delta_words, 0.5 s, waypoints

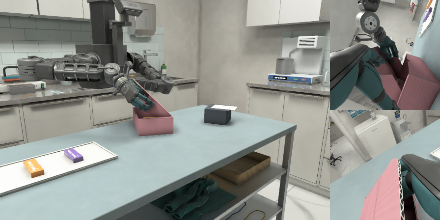R -61 221 1018, 79 59 15, 7 15 -99, 0, tips 16 39 124, 21 51 126, 4 51 124, -12 50 121. L -150 233 1245, 68 54 -49, 14 56 81, 96, tips 15 16 122, 21 -104 125, 4 -106 125, -13 -106 122. Base. Camera 356, 0 24 97, 100 1 0

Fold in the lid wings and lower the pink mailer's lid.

R left 3 down 7 tipaway 1 tipright 3 open 1t505536480i497475487m501493496r500494497 L right 43 up 38 away 39 tipnear 1 cw 19 tipleft 8t500496501i500498500m500500500r500500500 B500500500
